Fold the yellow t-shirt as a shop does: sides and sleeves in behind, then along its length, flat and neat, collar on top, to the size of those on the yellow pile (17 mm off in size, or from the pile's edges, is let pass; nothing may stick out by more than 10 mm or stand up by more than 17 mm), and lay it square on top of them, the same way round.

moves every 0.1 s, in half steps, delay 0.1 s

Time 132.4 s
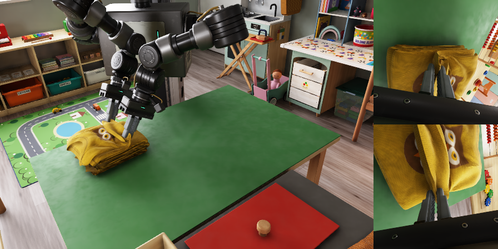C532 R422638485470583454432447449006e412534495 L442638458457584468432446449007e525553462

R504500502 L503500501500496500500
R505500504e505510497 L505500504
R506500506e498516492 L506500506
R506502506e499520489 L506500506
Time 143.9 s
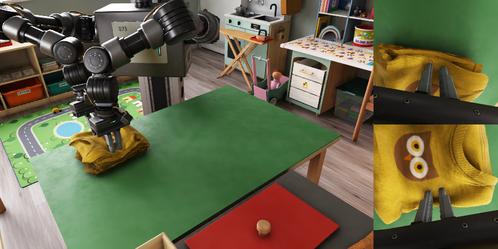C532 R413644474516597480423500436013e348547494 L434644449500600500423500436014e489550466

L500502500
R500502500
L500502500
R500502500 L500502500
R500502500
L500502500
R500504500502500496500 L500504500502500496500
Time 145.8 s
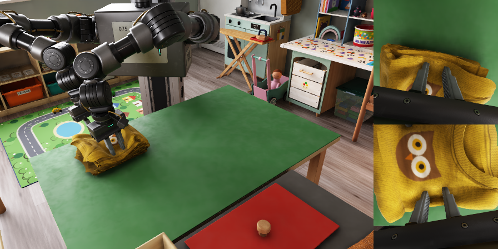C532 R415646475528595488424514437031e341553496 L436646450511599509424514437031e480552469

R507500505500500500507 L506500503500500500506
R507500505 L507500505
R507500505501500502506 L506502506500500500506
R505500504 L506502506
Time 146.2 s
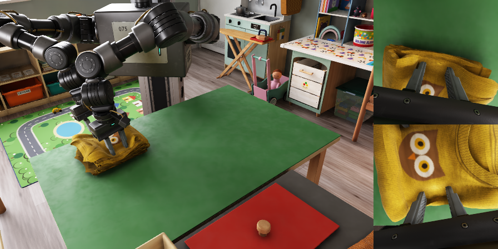C532 R416645476528595488424514437043e342553495 L437645451510599509424514437043e482552468

R506500506500500500506 L507500505500500500507
R505500504 L507500505
R506502506500500500506 L506500503502500499506
R507502505 L505500504
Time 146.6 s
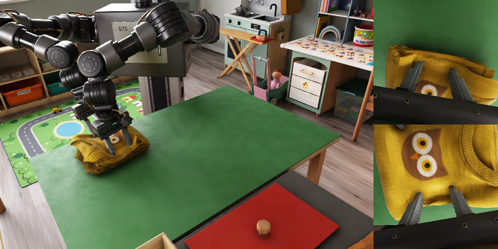C532 R417645477527595488424514437055e343552495 L438645452510599509424514437055e484551467

R507500505500500500507 L506500503500500500506
R506500503 L507500505
R505500504500500500506 L507502505500500500507
R506500506 L506502506
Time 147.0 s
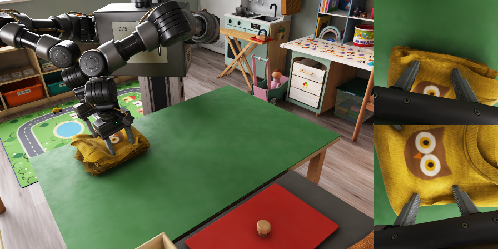C532 R418645478527595488424514437067e344552494 L439645453510599509424514437067e485551467

R506500506500500500506 L505500504500500500506
L505500504
hold
hold
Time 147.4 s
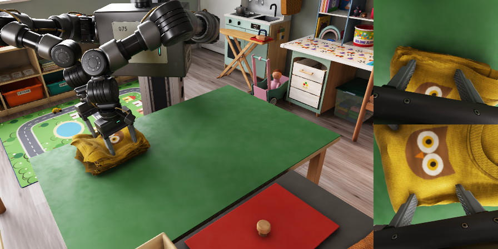C532 R419645479527596488424514437074e345552494 L440645453510599509424514437074e486550467

hold
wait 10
R504502502 L503502501
R506502503502500499506 L505502504502500499506
R507502505 L507502505
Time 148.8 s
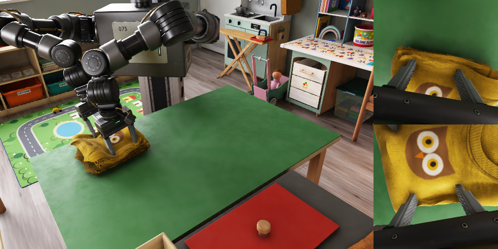C532 R419645479527595488424514437074e345552494 L440645453510599509424514437074e487550467

R507500505500500500512 L507502505500500500512
R507500505 L507502505
R507502505500500500506 L506502506500500500506
R506502506 L505502504
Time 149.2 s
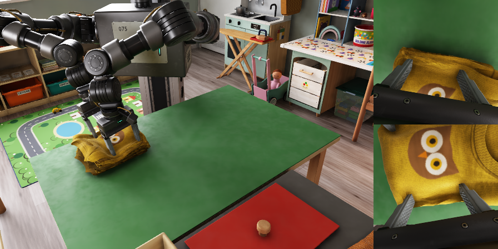C532 R421645480527596488424514437091e346552493 L442645455510599509424514437091e488550466

R505502504502500499507 L505502504500500500507
R504502502
hold
hold
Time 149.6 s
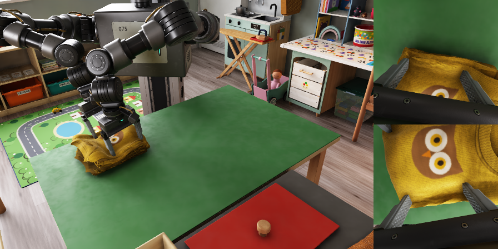C532 R421645480527595488424514437098e347552493 L442645455510599509424513437098e489550466

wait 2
R500498500 L500498500
R500494500 L500496500
R500490500 L500490500
R500488500 L500488500
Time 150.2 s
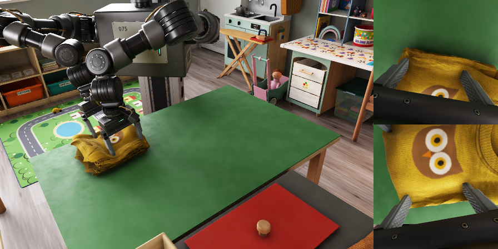C532 R421645480527596488424514437098e347551493 L442645455510599509424513437098e489550466

R500484500 L500482500
R500482500 L500480500
R500478500 L500476500
R501474502e501474509 L501476502
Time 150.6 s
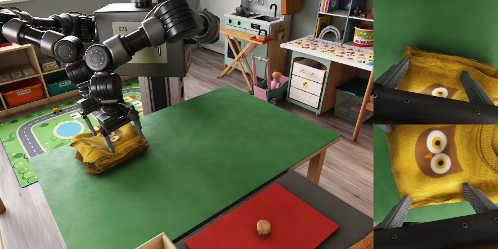C532 R421642480527595489424514437098e347549494 L442642455510599509424513437098e490548467

R502470499 L501472502
R502466499 L500466500
R500462500 L500460500
R500458500 L500458500
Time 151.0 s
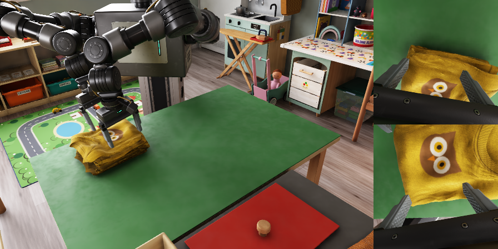C532 R421636480527595489424514437098e347544496 L442636455510599509424514437098e490544468

R500454500 L500456500e497464515
R500454500 L500456500e493458520
R500458500 L500456500e493454525
R498464501 L501462502e495464519
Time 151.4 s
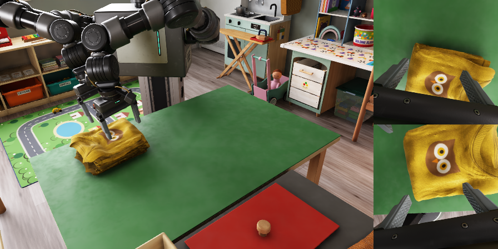C532 R421627480528595489424514437098e346538499 L442628455510599509424514437098e490537471

R501470502 L501470502
R502476499 L500478500
R502486499 L502484499
R500490500 L502490499
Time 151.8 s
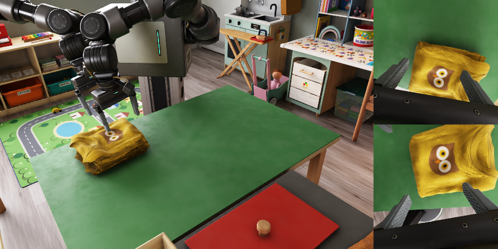C532 R421621481528595489424514437098e345534502 L442621455510599509424514437098e490532473

hold
L498498501
hold
hold
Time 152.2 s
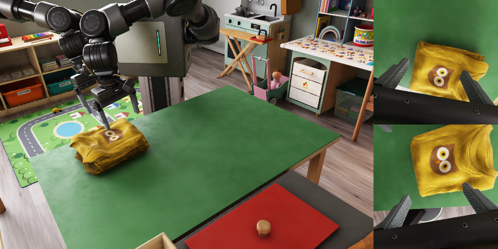C532 R421620481527595489424514437098e345533502 L442620455510599509424514437098e491531474

hold
L505498497501500502500
L513496495501500506500
L520496491501500509500
L525496491501502513500
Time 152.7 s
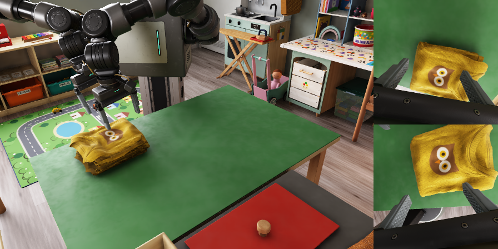C532 R421620481528595489424514437098e345533502 L444619455508599509423512437098e492531473

L530496488500502516500
L535498485502502520500
L539500484503504521500
L543502482502504524500
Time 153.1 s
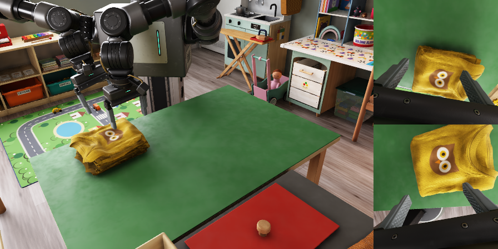C532 R421620481528595489424514437098e345533502 L450619452497599510422504438098e505531471

L545504481502504524500
L546506480501502525500
L546508483502502524500
L544510484503504526500
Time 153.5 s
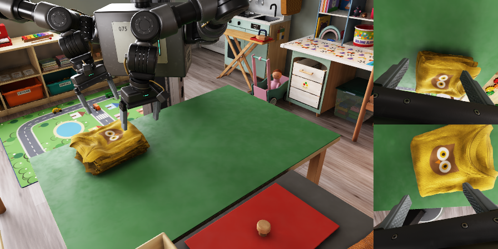C532 R421620481528595489424514437098e345533502 L458620448480597511421491440098e525535468

L543510482503504526500
L546512483501504525500
L544512484501502525500e580530514
L544512484502502524500
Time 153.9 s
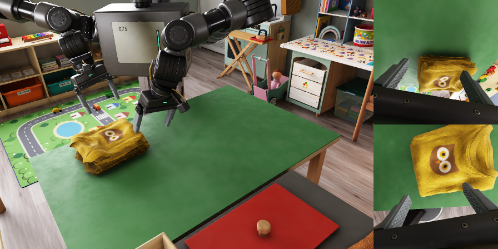C532 R421620480528595489424514437098e345533502 L467622445464592513422478442098e542542469

L543514482503504526500
L545514481502504524500
L543516482502504524500
L544514484502502524500
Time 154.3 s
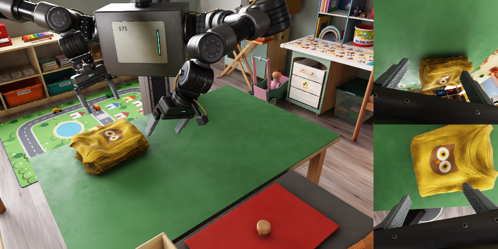C532 R421620480528595489424514437098e345533502 L476625441450585516425466443098e556549472

L540516486502502524500
L538514485501502522500
L530512488501502518500
L525508491502502515500
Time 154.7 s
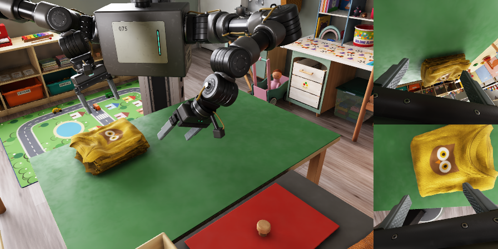C532 R422620481527595489424514437098e345533502 L484628438437576518430456444098e566557476

L519508494501502511500
L516506496501502509500
L508504498
hold
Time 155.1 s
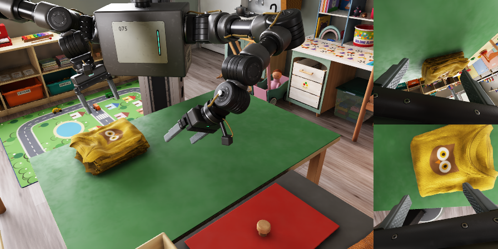C532 R421620481528595489424514437098e345533502 L487629437432571520433451445098e570561478

hold
hold
hold
L495498499498502504500
L486498496497506506500
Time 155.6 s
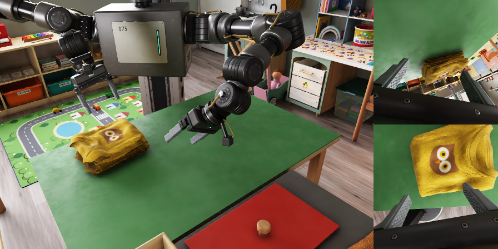C532 R421620481527595489424514437098e345533502 L487629437431570520433450445098e570562478

L478498494495510507500
L470498492493514508460
L465498490493516511460
L462498490492518514460
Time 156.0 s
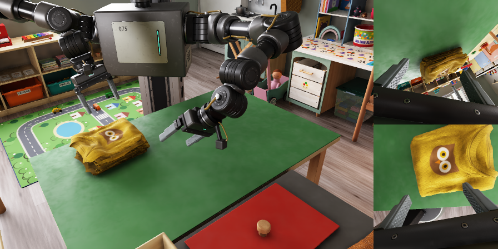C532 R421620481527595489424514437098e345533502 L483629436430567522432445452096e568562476

L454496487489522518460
L449498488489524518460
L443498489488526519472
L443500489488526519500
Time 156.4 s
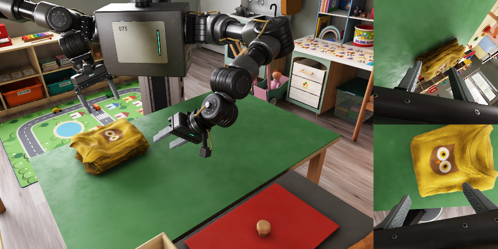C532 R422620481527595489424514437098e345533502 L474628433426561529432435466046e560565471

L444500491489528520500
L444500491489526520500
L445502492488526519500
L443502493488526519500
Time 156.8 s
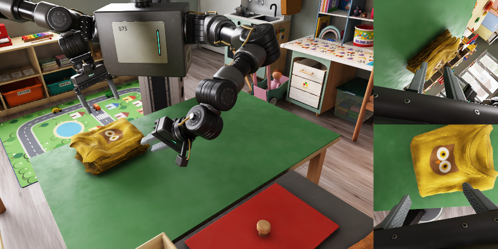C532 R421620481527595489424514437098e345533502 L461628431425553539438422486032e546569464

L444504495488526519500
L444504495489524520500
L445506497489524520500
L446508499488526519500
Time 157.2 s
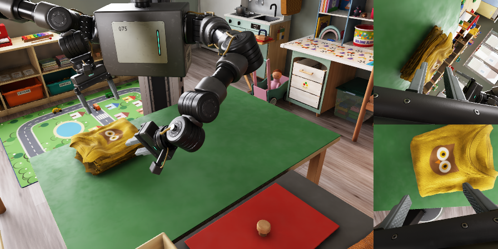C532 R421620481527595489424514437098e345533502 L451629430426547548447415501032e536572461

L443508501488526519500
L444510502489526518500
L445512504489526518500
L447514507488526519500
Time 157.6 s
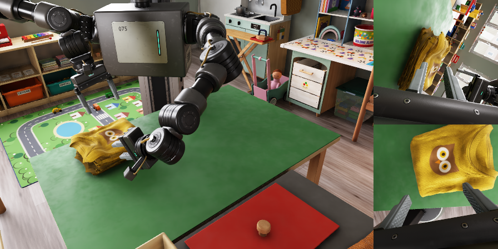C532 R421620481527595489424514437098e345533502 L440631430430542557460410516032e521577459

L450514510489520518500
L457514513494514513500
L466514513497508506500
L475512512
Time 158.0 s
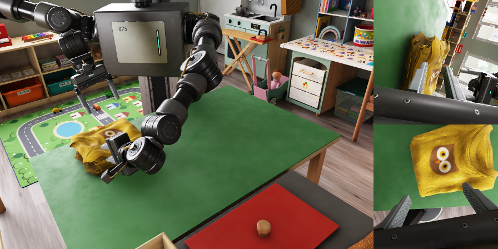C532 R421620481527595489424514437098e345533502 L431634432434539564472408527032e506584459

L481512511
L485510511
hold
hold
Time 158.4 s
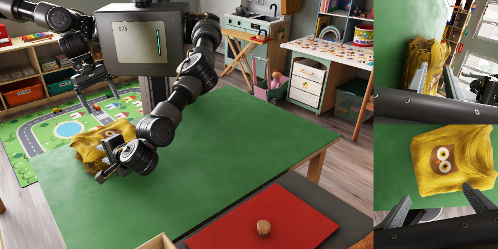C532 R421620481527595489424514437098e345533502 L427636435434539564472408527032e503586460

hold
R497498499501502497460
R493498500501506495460 L500500500
R488498500501510490460
R485498502502514487460
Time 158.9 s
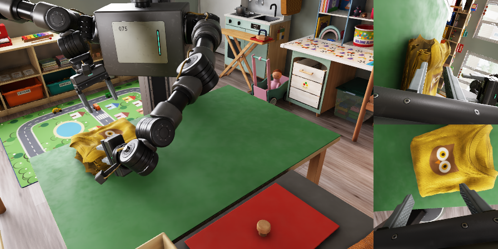C532 R421620480529595489423516438080e344534503 L427636434434539564472408527032e503586460

R482498501503516485468
R480500502502520483500
R477500500502522480500
R475500501504524479500
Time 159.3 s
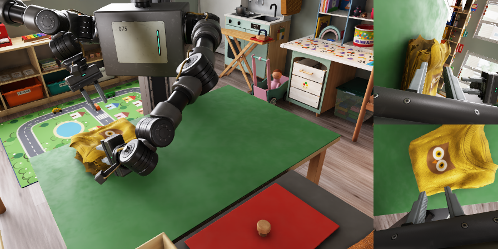C532 R418619480537592486419525447033e335538506 L427636434434539564472408527032e503586460

R472502500505526476500e435536539
R472502500506528474500e432540546
R472504500506530474500e435546547
R470506501506530474500e438548549
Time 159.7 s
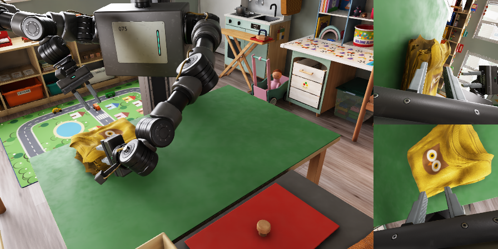C532 R412620480548586481416539463033e322545514 L427636434434539564472408527032e503586460

R471506498504528475500
R471508498504528475500
R473510497504528475500
R472510500506528474500
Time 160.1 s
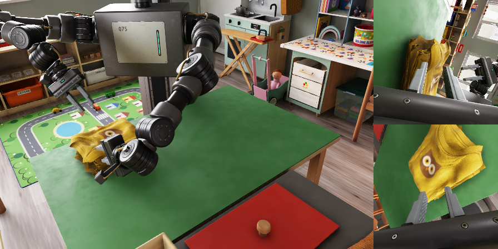C532 R407621480558577474419555481033e311555523 L427636434434539564472408527032e503586460

R474512499505528472500
R473512497505530472500
R475516496504530475500
R477516497506528474500
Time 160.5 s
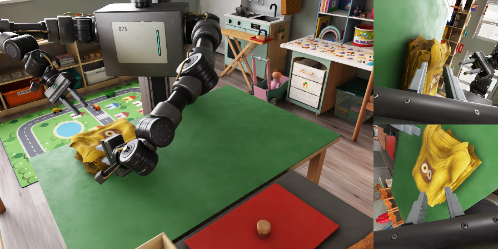C532 R401623480565567464428569498033e302565534 L427636434434539564472408527032e503586460

R481518495506528474500
R480520493504528475500
R482522492504528475500
R484522493504528475500
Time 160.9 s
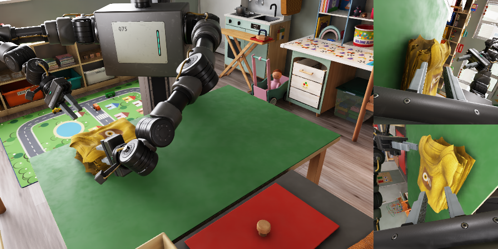C532 R397627479568556453443581514033e297574544 L427636434434539564472408527032e503586460

R490524490504528475500
R494524490504526475500
R497522490504522479500
R498518492503518485500e503522501
